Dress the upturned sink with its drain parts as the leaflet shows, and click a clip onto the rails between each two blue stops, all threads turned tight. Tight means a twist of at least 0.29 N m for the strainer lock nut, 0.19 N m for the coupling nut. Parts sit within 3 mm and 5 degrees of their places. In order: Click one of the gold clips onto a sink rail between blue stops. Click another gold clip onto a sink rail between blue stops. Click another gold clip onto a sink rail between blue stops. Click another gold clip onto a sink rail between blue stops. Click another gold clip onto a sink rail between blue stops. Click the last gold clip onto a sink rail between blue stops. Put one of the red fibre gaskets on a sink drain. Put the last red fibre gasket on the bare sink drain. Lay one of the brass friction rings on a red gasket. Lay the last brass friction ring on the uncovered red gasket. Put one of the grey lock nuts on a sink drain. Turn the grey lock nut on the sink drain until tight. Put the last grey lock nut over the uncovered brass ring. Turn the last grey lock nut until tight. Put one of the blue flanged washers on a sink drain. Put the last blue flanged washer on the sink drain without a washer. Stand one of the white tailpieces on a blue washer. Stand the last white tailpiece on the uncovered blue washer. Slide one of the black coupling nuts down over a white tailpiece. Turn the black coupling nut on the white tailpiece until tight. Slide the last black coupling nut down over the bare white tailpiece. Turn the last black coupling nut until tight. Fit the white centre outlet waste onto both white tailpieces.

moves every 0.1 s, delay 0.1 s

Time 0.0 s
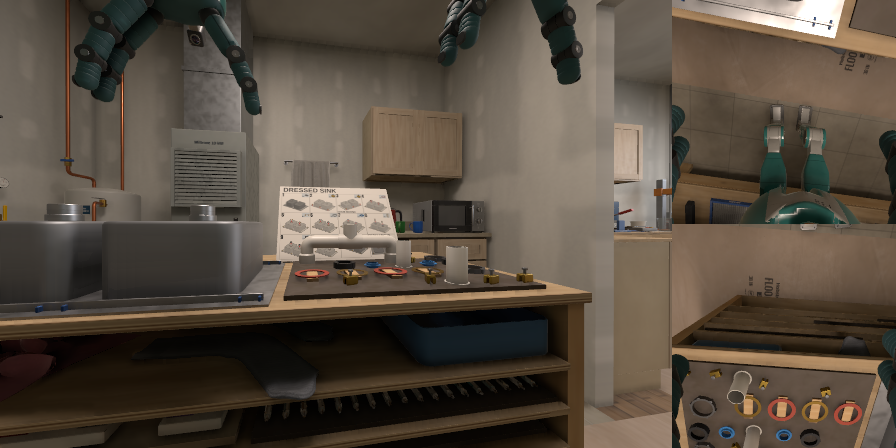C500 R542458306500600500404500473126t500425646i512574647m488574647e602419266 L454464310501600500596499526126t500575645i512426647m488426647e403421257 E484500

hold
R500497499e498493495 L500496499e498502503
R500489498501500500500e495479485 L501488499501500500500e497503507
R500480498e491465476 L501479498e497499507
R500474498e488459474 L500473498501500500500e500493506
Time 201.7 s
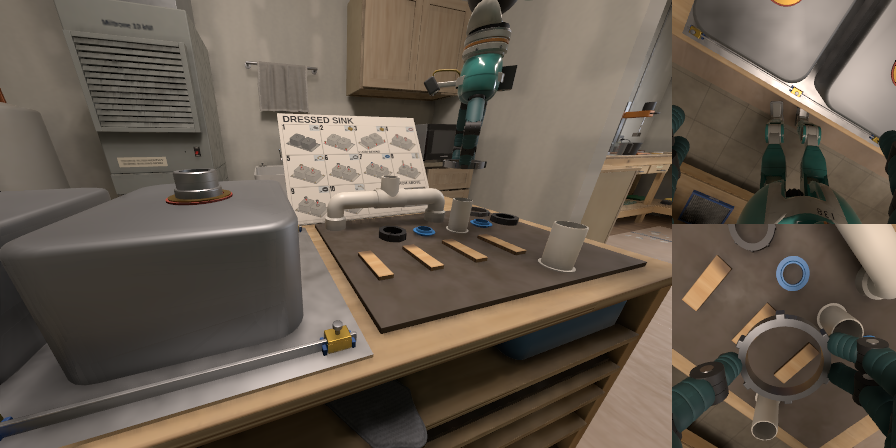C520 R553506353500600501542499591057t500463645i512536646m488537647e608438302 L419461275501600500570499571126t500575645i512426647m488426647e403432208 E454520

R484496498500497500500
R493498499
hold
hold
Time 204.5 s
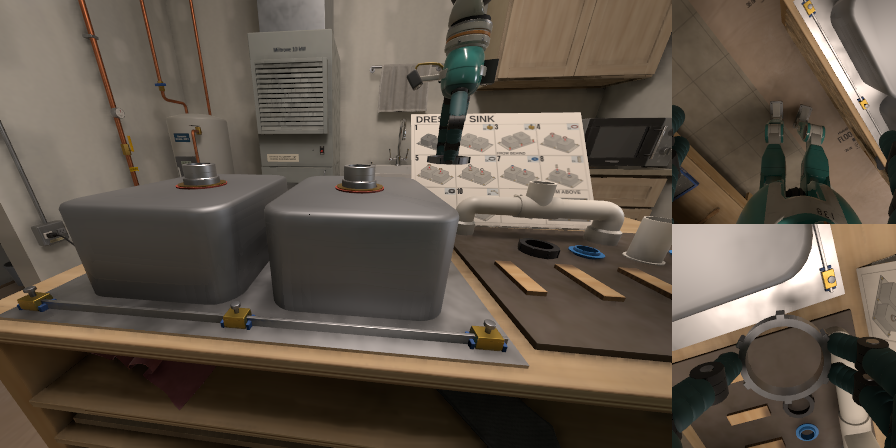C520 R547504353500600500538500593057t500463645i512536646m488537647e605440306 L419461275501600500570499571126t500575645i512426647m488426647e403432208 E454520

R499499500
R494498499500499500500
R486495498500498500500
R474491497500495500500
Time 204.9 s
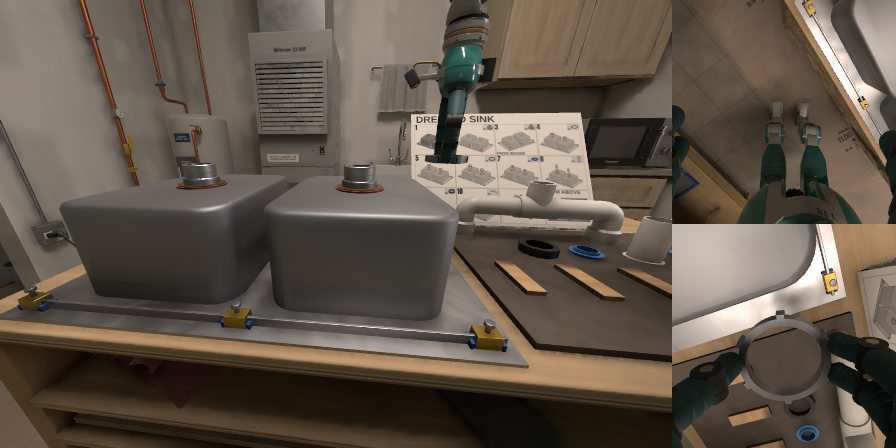C520 R545504352500600500537500593057t500463645i512536646m488537647e604440307 L419461275501600500570499571126t500575645i512426647m488426647e403432208 E454520

R462488497500491500500
R450486496500487500500
R441485494500483500500
R437485493500479500500
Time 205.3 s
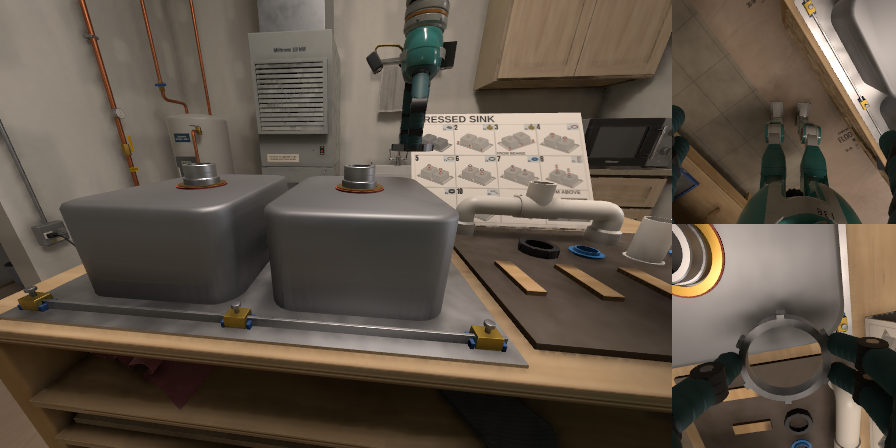C520 R526498351500600500521500598057t500463645i512536646m488537647e596445317 L419461275501600500570499571126t500575645i512426647m488426647e403432208 E454520

R436487493500477500500
R435490494500475500500e441510526
R435493493500474500500
R435495493500474501500
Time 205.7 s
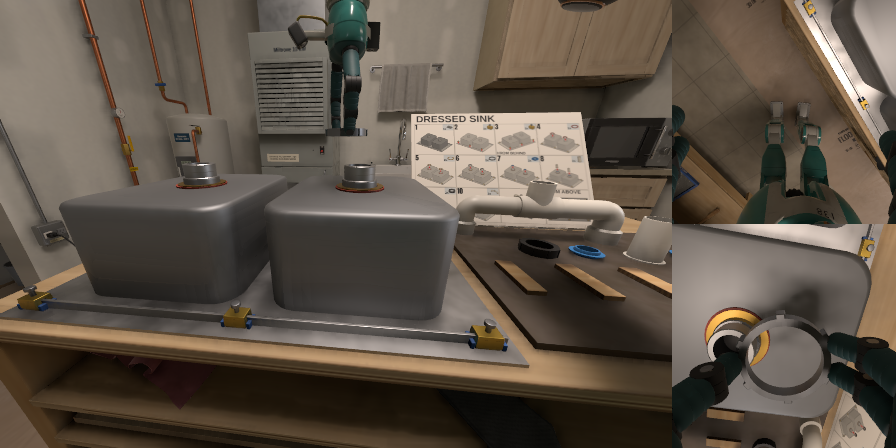C520 R498493348501600500485500599057t500463645i512536646m488537647e572451331 L419461275501600500570499571126t500575645i512426647m488426647e403431208 E454520

R435497493500474501500
R435501493500475501500
R435504493500477500500
R438508494501481500500
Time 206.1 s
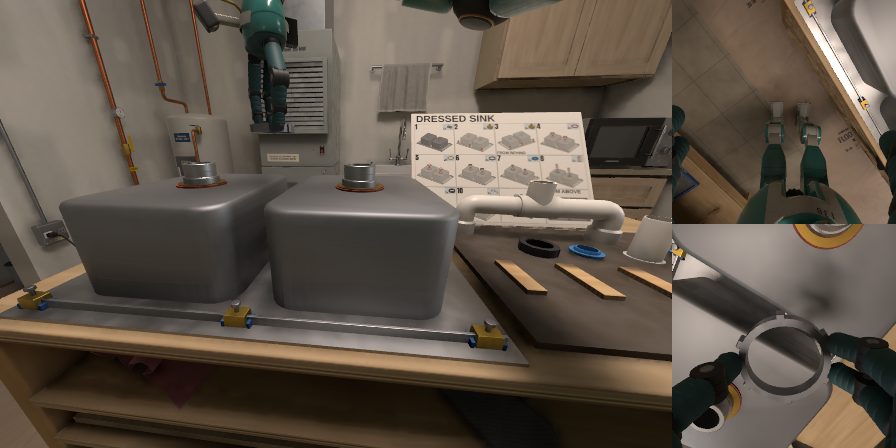C520 R469492346500600499449501586057t500463645i512536646m488537647e543454335 L419461275501600500570499571126t500575645i512426647m488426647e403431208 E454520

R444511494501485501500
R455513495500489501500
R468514497500493501500
R482512499
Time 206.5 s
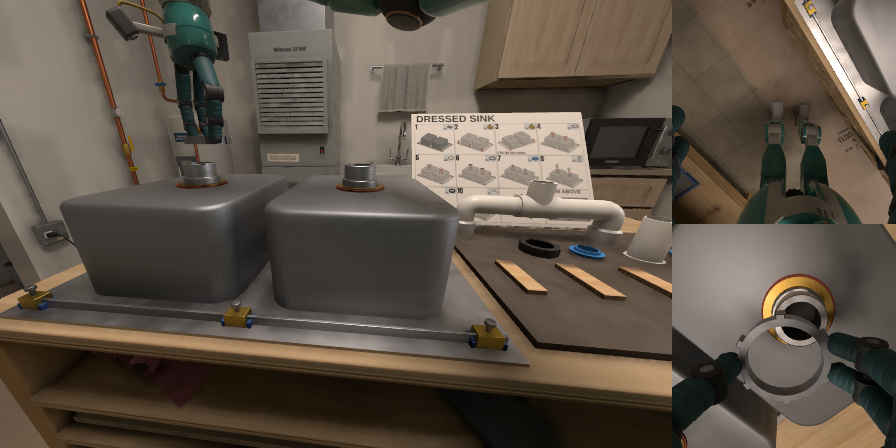C520 R446497343501600499432501573057t500463645i512536646m488537647e519456330 L419461275501600500570499571126t500575645i512426647m488426647e403431208 E454520

R492509500
R497505500
hold
hold
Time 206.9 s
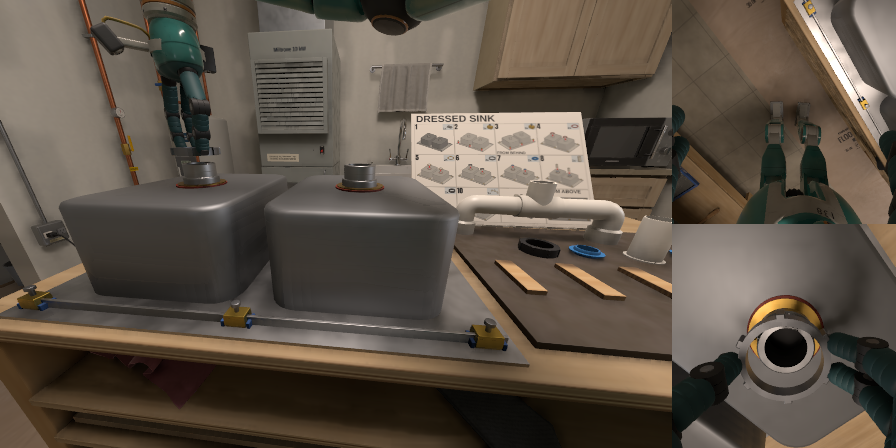C520 R442500343500600500431500572057t500463645i512536646m488537647e514458328 L419461275501600500570499571126t500575645i512426647m488426647e403432208 E454520

hold
R501500500500499500500
hold
R500501500
R499503500
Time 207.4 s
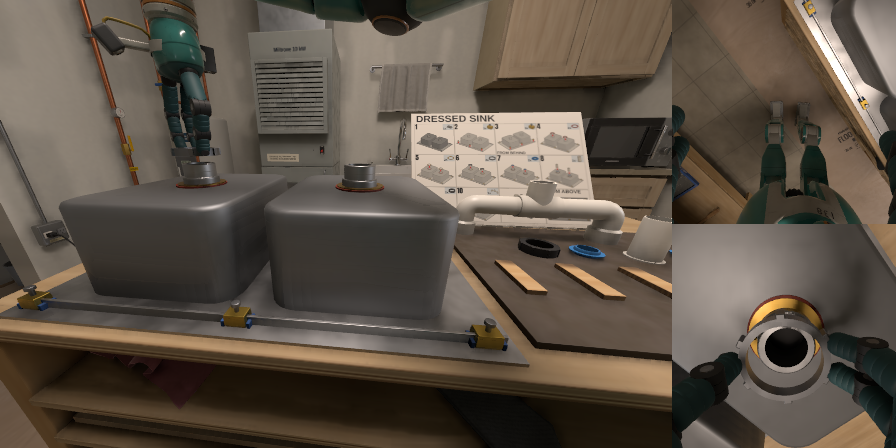C520 R443500343500600500430500571057t500463645i512536646m488537647e514458329 L419461275501600500570499571126t500575645i512426647m488426647e403432208 E454520

R499507500
R500509501
R500511501
R500512500
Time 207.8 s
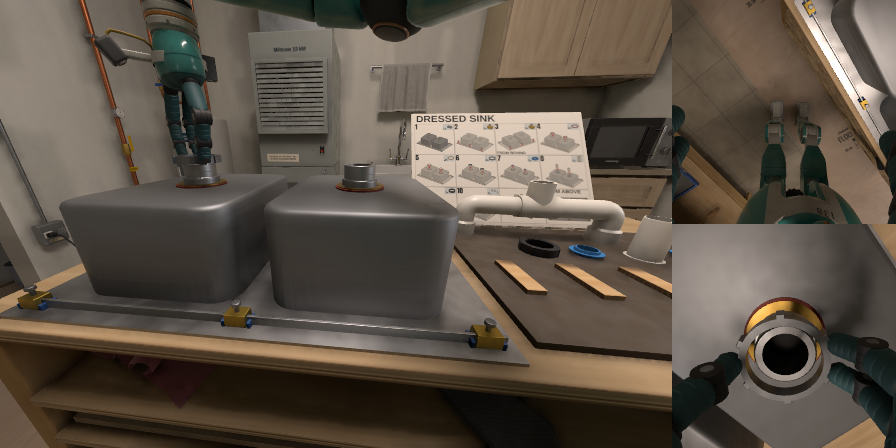C520 R442504343500600500430500571057t500463645i512536646m488537647e514460329 L419461275501600500570499571126t500575645i512426647m488426647e403432208 E454520

R500511499
R500509500
R500507500
R500505500
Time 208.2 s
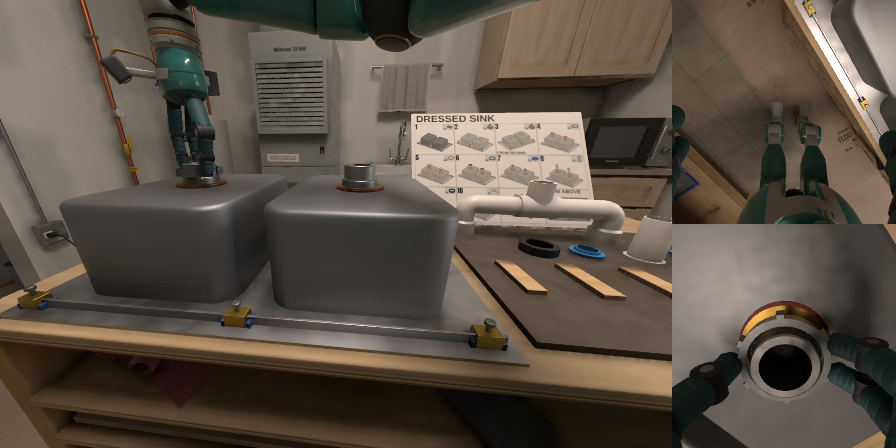C520 R442509343500600500430500571057t500463645i512536646m488537647e515462329 L419461275501600500570499571126t500575645i512426647m488426647e403432208 E454520

R500503500
R500502500
hold
hold
R500502500500525500500
